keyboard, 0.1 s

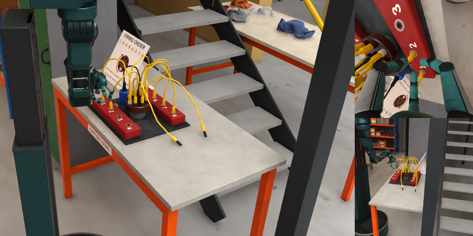R -291 969 1852, 30 91 29, -92 19 35, 31, tips 0 -23 153, 21 12 152, -20 12 153. Base. Camera 1952, 3 50 87, 100 -6 0

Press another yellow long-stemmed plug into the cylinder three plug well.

> a3 r10 s2 i1 q1
